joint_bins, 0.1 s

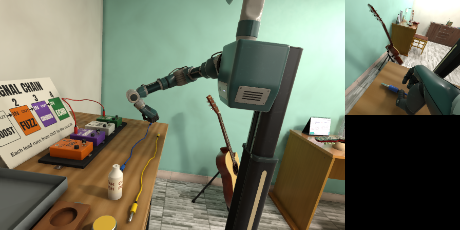R joints 64 57 -90 77 76 -109 -146, 413 -441 31, -1 -43 -90, -100 3 -1, 7, tips 18 31 106, 18 63 108, 6 43 74, -10 40 66, -22 39 60. Torso joints 750. Base. Camera 290 716 399, -1 -97 -26, -99 -2 12

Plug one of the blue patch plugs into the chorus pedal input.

126 126 128 122 127 131 125 18 128 128 128 128 128 128 128 128 128 128 128 128 128 128 128 128 128 128 128
